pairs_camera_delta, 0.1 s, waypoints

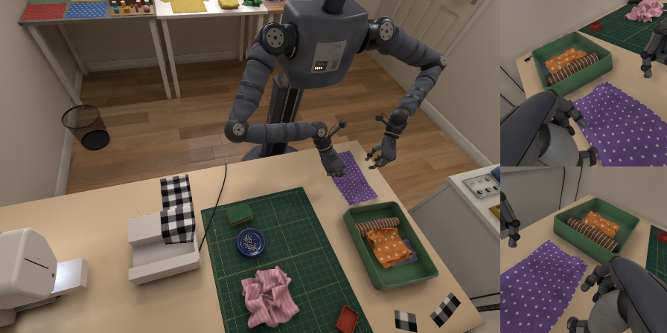R 368 15 1061, 25 43 87, 45 75 -50, 25, tips 15 19 124, 15 75 125, 7 43 74, -10 40 66, -21 39 60. L 533 -17 1098, -42 55 72, -4 -80 59, 18, tips 15 -24 124, 15 -70 125, 6 -44 74, -10 -40 66, -21 -38 60. Base. Camera 1677, 8 -58 -81

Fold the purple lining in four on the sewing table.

R: position x=+5 y=+7 z=+13 rotation rx=+0.4 ry=+5.0 rz=+3.0 thumb thumb_x=+0 thumb_y=+0 thumb_z=+0 index index_x=-1 index_y=+0 index_z=+0 middle middle_x=+0 middle_y=+0 middle_z=+0 ring ring_x=+0 ring_y=+0 ring_z=+0 little little_x=+0 little_y=+0 little_z=+0 | L: position x=-18 y=+14 z=+6 rotation rx=-0.1 ry=-2.6 rz=-1.0 grip=-1 thumb thumb_x=+0 thumb_y=+0 thumb_z=+0 index index_x=+0 index_y=+0 index_z=+0 middle middle_x=+0 middle_y=+0 middle_z=+0 ring ring_x=+0 ring_y=-1 ring_z=+0 little little_x=+0 little_y=-1 little_z=+0 | base forward=+0 left=+0 turn_left=+0.0
